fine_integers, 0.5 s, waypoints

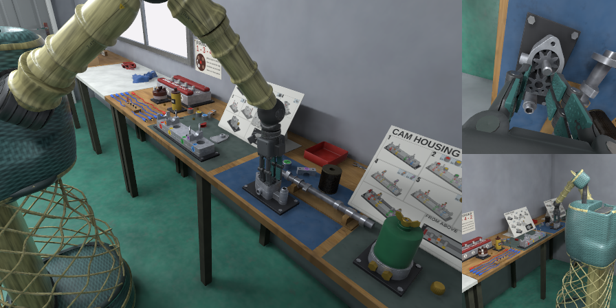R 684 -609 87, 2 -10 -99, 100 6 1, 36. Base. Camera 69 -1184 641, 53 69 -49, 80 -60 2
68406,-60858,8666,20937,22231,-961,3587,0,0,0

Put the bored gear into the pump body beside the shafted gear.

68366,-60843,8717,20944,22238,-976,5087,-2,0,-6
